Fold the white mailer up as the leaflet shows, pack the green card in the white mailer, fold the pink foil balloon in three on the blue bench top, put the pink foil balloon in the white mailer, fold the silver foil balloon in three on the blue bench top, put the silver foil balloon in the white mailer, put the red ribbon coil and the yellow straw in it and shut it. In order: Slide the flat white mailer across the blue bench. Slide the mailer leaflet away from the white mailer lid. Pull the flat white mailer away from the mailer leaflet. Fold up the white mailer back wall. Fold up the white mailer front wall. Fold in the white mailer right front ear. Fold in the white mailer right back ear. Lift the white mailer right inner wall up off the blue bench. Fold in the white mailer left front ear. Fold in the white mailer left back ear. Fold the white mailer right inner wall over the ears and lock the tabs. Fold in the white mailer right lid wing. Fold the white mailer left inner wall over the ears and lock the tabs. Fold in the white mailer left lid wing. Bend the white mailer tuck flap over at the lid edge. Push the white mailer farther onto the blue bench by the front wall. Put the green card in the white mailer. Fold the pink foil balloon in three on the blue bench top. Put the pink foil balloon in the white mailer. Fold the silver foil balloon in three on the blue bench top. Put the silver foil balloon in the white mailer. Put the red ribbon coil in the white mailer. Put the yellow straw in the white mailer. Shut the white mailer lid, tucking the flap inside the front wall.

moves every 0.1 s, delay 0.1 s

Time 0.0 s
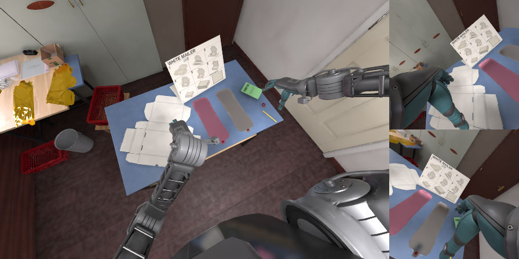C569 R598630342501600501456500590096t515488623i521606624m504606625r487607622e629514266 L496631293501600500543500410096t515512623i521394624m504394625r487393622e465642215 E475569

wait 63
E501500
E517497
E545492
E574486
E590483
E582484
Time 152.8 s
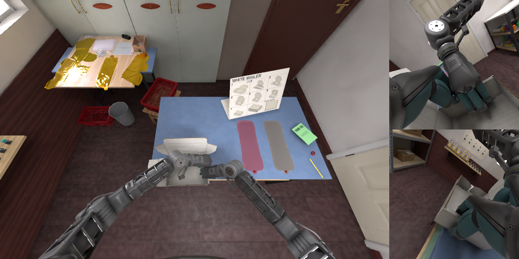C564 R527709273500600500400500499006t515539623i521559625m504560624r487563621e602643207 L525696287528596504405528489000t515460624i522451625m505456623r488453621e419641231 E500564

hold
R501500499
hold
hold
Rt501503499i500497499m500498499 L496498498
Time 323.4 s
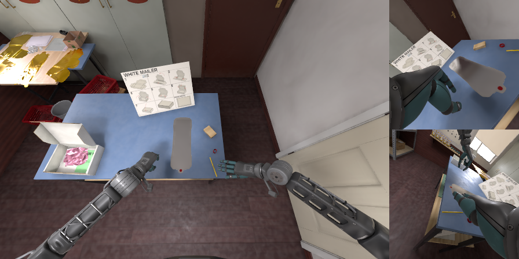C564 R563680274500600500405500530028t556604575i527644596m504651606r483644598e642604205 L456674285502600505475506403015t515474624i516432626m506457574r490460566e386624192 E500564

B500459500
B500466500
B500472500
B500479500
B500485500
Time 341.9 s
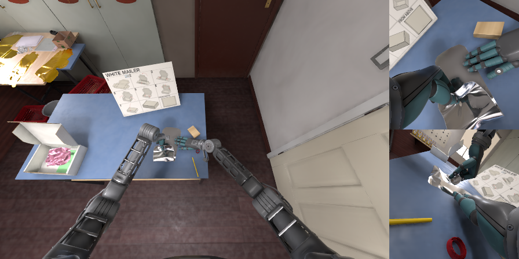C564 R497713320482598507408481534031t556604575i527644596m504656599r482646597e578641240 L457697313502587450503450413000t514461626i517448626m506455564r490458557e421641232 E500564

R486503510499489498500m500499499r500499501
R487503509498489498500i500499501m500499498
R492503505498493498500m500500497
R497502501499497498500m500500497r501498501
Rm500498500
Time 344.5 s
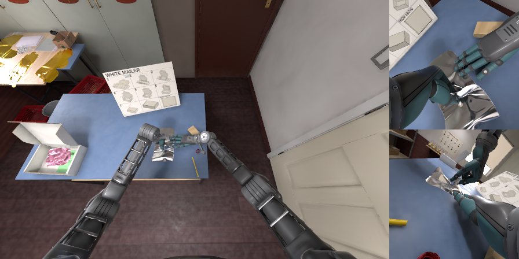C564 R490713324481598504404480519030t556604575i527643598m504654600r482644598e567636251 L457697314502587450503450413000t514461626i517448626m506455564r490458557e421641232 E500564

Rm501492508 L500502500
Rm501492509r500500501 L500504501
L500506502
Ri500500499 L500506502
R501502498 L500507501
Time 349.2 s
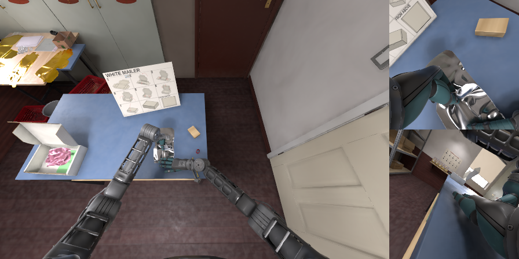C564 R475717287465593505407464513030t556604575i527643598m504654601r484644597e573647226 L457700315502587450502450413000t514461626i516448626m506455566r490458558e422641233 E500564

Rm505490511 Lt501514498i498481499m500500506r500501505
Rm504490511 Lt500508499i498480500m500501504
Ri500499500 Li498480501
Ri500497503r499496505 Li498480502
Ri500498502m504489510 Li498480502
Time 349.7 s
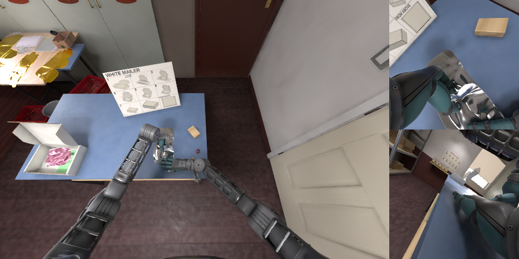C564 R475717287464593505408464513029t556604575i527643598m505654602r483644598e573647226 L456700315502587450502450413013t515476624i516438622m506456574r490460566e422641233 E500564

Ri500501499 Li497479503
Rr499497504 L500501500i497478503
Li497477504
L500501500i497476503
Rr499496503 Li497476503
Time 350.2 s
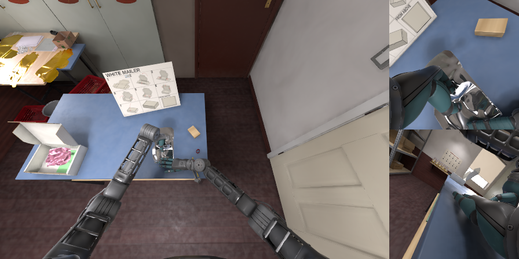C564 R475717287464593505408464513029t556604575i527643597m504654601r482645598e573647226 L456700315502587450502450413015t515476624i516436623m506456574r490460566e422641233 E500564

Rr500497503 L500499503i497475503
Rr500497503 L500493507i497474503
Rr500496503 L500487510
Rm504490510r500496503 L500484511
Rr500496502 L499479508501500501500t500512500i500481496
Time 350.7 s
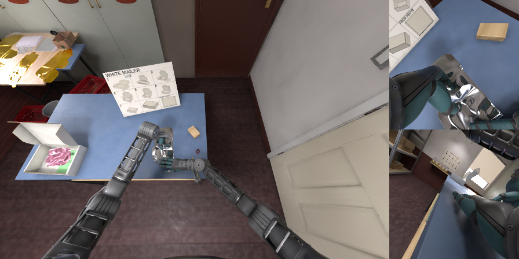C564 R475717287464593506408464512029t556604575i527643597m505653602r482644599e573647226 L456696317502587451502451413025t515476624i513417627m506456574r490460566e422640235 E500564

Rr500496501 L497475504506500501500t500515500i502498498
Rr499499498 L493472497511499500500t500514500i502506499
Rm504491510r498501497 L490471490515500500500i501511501
R502507490 L489470486517500500500
R502506481m503489511 L489472484517501501500i500503500
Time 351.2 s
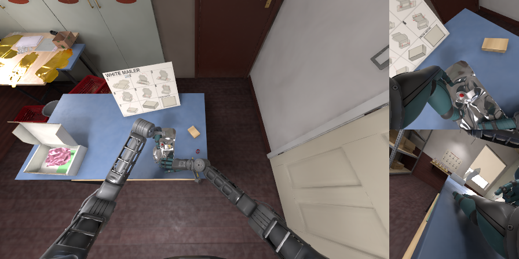C564 R475717287464593505407464512030t556604575i527643597m505654601r482644596e573647226 L454682319501593464503464407042t515491624i515412625m506456574r490460566e417640231 E500564

R502506473r500501500 L490478476514502500500
R502506471r501501501 L491489464510504500500
R501503476m502488512 L492498454507505500500
R500497487m501488512r501499503 L492502449506506500500
R499489497r500499502 L491504448506506499500
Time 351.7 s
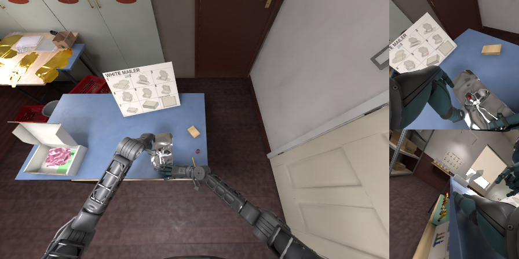C564 R475717276465594505407465512030t556604575i527644597m506654601r482646596e577648219 L448673304500599487498487401041t515492624i515415625m506456574r490460566e404639208 E500564

R500479501r500499501 L491504449506507499500
R503469502m500495505 L491504449505507500500
R508461506500500498500m498505495 L492504449505507500500
R516463514500500496500m498508492 L494503460504505500500
R524472523499500494500m498508492 L497502480
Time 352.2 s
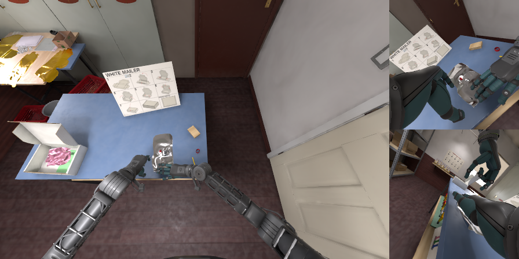C564 R476704277468595504406468512025t556604575i527643597m506644611r482645597e582648219 L444675277500600499486499401041t515492624i515415625m506456574r490460566e392624177 E500564

R530480532499500492500m499505494
R533483536499500492500
R532484534499500492500
R533484533499500491500 L500501498
R533484534499500491500m500501500
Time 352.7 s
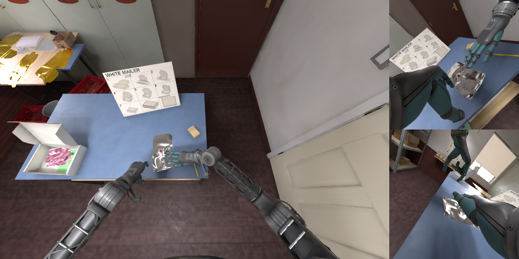C564 R492692292481598503403480512029t556604575i527643597m504653602r482645597e589644229 L443675273500600500484500401041t515492624i515415625m506456574r490460566e391620172 E500564

R533484535498500491500
R525488526499500494500
R512494512499500497500
hold
R499501500
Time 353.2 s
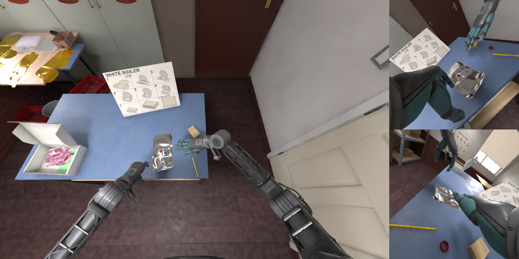C564 R506685307493600501401493512030t556604575i527643597m504654602r482645597e593638240 L443675272500600500485500401041t515492624i515415625m506456574r490460566e391620171 E500564

hold
hold
Le491494506
Le480486514
L499500501e474481520
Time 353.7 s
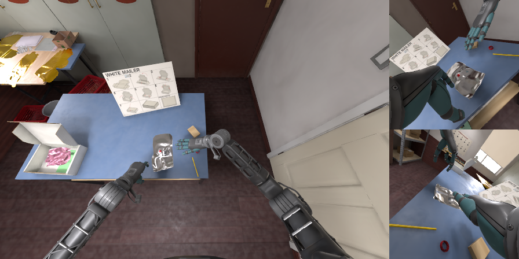C564 R506685307493600500401493513030t556604575i527643597m504654602r482645597e592638240 L443675272500600500485500401041t515492624i515415625m506456574r490460566e389619172 E500564

Le474479523
Le476478524
Le478478524
R500500500 Le481479524
Le483479525
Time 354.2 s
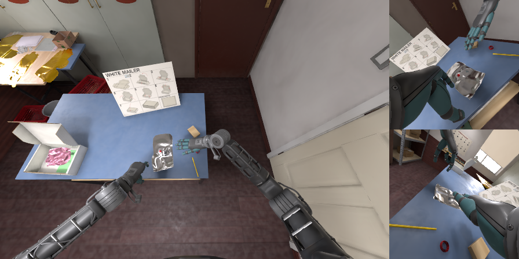C564 R506685307493600501401493513030t556604575i527643597m504654602r482645597e593638240 L443675272500600500485500401041t515492624i515415625m506456574r490460566e376608184 E500564

L501499500e485479524
Le488481523
R495503502 L504502499502499499500t500499500i500501500e494491514
R481514510501500503500 L516507494507494499500e511521490
R468523517501500505500 L526510488512490499500
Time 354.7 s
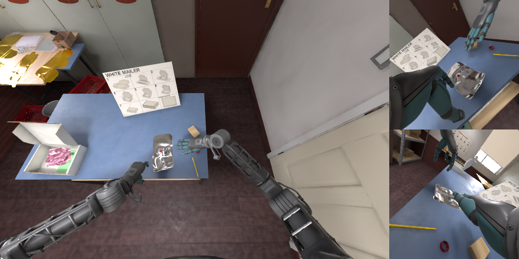C564 R505686307493600500401493513030t556604575i527643597m504654602r482645597e592638240 L444675272500600501485501401041t515492624i515415625m506456574r490460566e370599195 E500564

R463527518501500506500 L528511485515490498500
R464527518501500506500 L521511486516492499500
R472529515501500504500 L512510486518496500500
R482531509501500502500 L506510485519499500500
R492533503501500501500 L503510484519500500500e516499469
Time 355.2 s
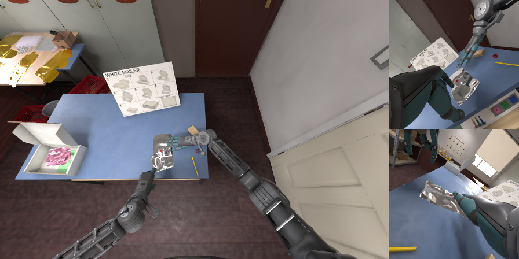C564 R488700316484599501402484512030t556604575i527643597m504654602r482645597e573639246 L455681267500596528500528404040t515491624i515415625m506456574r490460566e385616176 E500564

R498531501 L503511485519500500500e515500476
R502523501 L503513486519500500500e514503484
R503514497 L502515487519500500500e510507494
R504507486500502500500 L501518488519501500500e507512505
R504504475499503499500m500497503 L500521489520501500500e510517509
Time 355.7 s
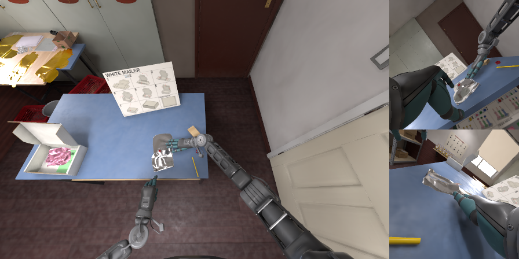C564 R486713317482598503402482512031t556604575i527644597m504656599r482645597e566638247 L456687260499581558501558419040t515491624i515415625m506456574r490460566e393617165 E500564

R504503469500504499500m500496504r501499501 L501523489519500500500
R504503469500504499500m500495505 L501524493518500499500
R503503469499504499500m501495506 L501522502515500499500
R503502470499504498500i501499501m501494507r501499502 L500519512511500500500
R503502470499503498500 L500517521508500500500
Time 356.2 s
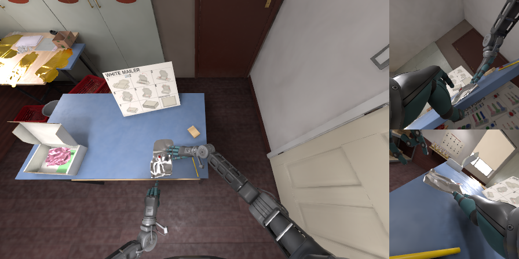C564 R487713303481598504404481519031t556604575i526644596m504656598r482645597e575644235 L457698257500557582501582443040t515491624i515415625m506456574r490460566e401628170 E500564

R503502473499503498500i501499501m501493507 L500514522505500500500
R502503483m501493508 L500508514502500500500
R501503492
Rm501493508 L500500500
Ri499500500m501493508
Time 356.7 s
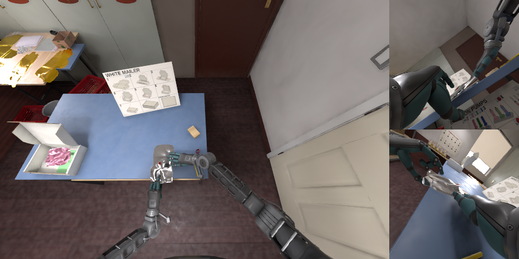C564 R488713294482598505405481524030t556604575i527643597m504655600r482645598e580646226 L457703265500550587500587450040t515491624i515416625m506456574r490460566e406635176 E500564

Rm502492509
hold
R501503497 Lt500495500i500506500
R500500498m502492509r500500499
R498497498m502492509 Li500506500
R497495499m502492508 L500500499t500496500i500505500
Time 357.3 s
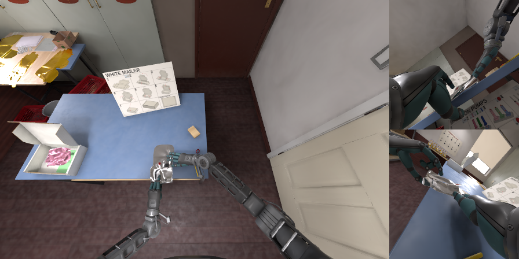C564 R488713294481598505405481524030t556604575i526643597m504654601r483644598e580646226 L457703265500550586500586450035t515488624i515420625m506456574r490460566e406635176 E500564

R499494501499498498500 Li500505500
R506494506499492498500m502496504 Lt500497500i500504500
R513495511500489499500m501499501 Lt500496500i500504500
R513501512500490500500m500501499 Lt500496500i500504500
R508508508500493500500m499505495 Lt500496500i500504500
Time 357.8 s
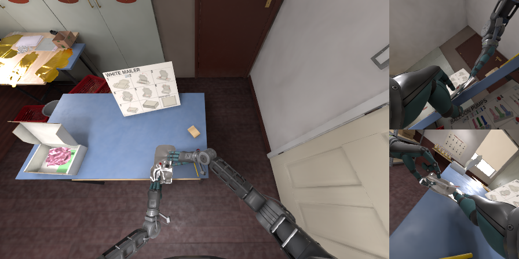C564 R490709296483598503403482515026t556604575i526643597m506647609r483645597e581645231 L457703265500550586500586450027t515483624i515426625m506457574r490460566e406634176 E500564

R504511503m499505494 Lt500496500i500504500
R503511500m498504496 Lt500496500i500504500
R502507499 Lt500496500i500504500
R501504499 Lt500496500i500504500
Ri501499501m498497504 Lt500496500i500504500
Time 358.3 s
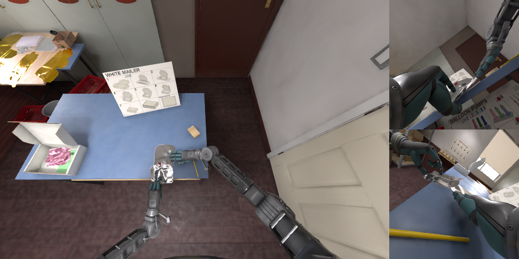C564 R492713298481598502402481509031t556604575i526644596m505656598r483645596e580644234 L457703265500550586500586450018t515478624i515432625m506457574r490460566e406634176 E500564

Lt500496500i500504500
R500502499499500498500r500499502 Lt500496500i500504500
Lt500496500i500504500
Ri500499502r500499502 Lt500495500i500504500
Rm499496504 Lt500496500i501504500
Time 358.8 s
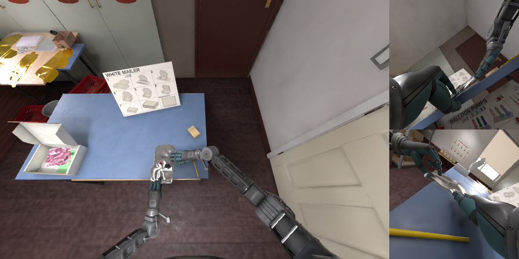C564 R492713298481598502402481509031t556604575i527644596m505657598r482646597e580644234 L457703265500550586500586450010t515472624i515437625m506457574r490460566e406634176 E500564

Lt500496500i501505500
Ri501499500m499494506r500498502 L500495502498500500500t500496500i501505500
Ri501500499m499492507 L501477507492500500500t500495500i500504500
L501464512485500501500t500495500i500505500
Ri501500499m499493507 L501466515482500500500t500495500i500505500
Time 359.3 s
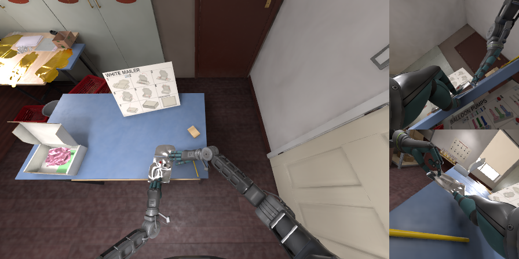C564 R492713298481598502402481509030t556604575i527643598m504655599r482645598e580644234 L457699267500555584500584445000t515466624i516444625m506457574r490460566e403632175 E500564

Rm499493508 L501475515482500500500t500495500i501505500e490484486
L502480515482500500500t500495500i501505499e496490487
Ri500501497m499493508 L501481515481500500500t500494500i501506498e498494492
Ri500502496m499492509 L500482517481500500500t500492499e497498500
R502504499i500503494r500500499 L500485518482500500500t500494498i501505499e494501512
